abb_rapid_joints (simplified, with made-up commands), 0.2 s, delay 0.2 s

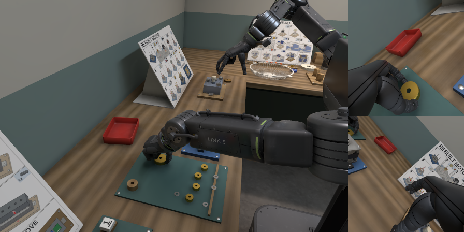R joints 132 47 -115 129 80 -65 75, 452 -118 173, 0 0 -100, 98 18 0, 81, tips 13 -11 103, 20 88 105, 6 90 105, -8 34 56, -18 33 50. L joints 103 55 -120 85 101 -33 16, 612 272 20, -5 -20 -98, -97 24 0, 20, tips 13 -17 104, 12 -63 105, 6 -37 55, -8 -34 50, -18 -33 45. Torso joints 640. Base. Camera 438 774 482, 23 -83 -51, -96 -27 2
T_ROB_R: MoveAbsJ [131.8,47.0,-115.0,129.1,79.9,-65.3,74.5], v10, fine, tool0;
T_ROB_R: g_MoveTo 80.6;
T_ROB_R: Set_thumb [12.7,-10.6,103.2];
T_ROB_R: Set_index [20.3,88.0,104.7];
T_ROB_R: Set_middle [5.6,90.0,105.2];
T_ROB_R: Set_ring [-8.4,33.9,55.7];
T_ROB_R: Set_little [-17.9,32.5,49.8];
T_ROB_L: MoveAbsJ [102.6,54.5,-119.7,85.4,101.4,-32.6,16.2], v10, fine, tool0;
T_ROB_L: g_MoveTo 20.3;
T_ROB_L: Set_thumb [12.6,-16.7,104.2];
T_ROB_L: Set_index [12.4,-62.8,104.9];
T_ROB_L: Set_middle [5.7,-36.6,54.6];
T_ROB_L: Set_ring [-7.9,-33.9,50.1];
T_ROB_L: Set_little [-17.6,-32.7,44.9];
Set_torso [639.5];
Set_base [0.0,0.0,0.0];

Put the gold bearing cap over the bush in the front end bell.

T_ROB_R: MoveAbsJ [131.8,47.1,-115.1,129.2,79.8,-65.2,74.6], v10, fine, tool0;
T_ROB_R: Set_index [20.5,89.2,104.2];
T_ROB_R: Set_middle [5.7,90.0,105.2];
T_ROB_R: Set_ring [-8.4,34.0,55.8];
T_ROB_R: Set_little [-17.6,32.6,49.2];
T_ROB_L: MoveAbsJ [105.1,55.3,-119.5,87.3,100.7,-34.7,17.9], v60, fine, tool0;
T_ROB_L: g_MoveTo 5.7;
T_ROB_L: Set_thumb [13.0,-27.9,102.3];
T_ROB_L: Set_index [13.7,-52.0,103.0];
T_ROB_L: Set_middle [5.7,-37.1,53.4];
T_ROB_L: Set_ring [-7.9,-34.5,48.6];
T_ROB_L: Set_little [-17.5,-33.7,43.6];
